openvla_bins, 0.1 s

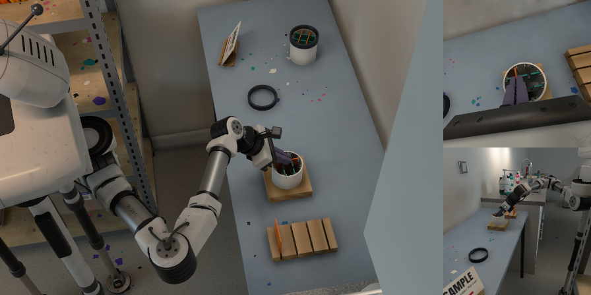R 174 31 1668, 72 32 62, 14 80 -58, 2. Base. Camera 2300, -6 -58 -81

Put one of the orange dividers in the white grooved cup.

128 128 128 128 128 128 38 128 128 128
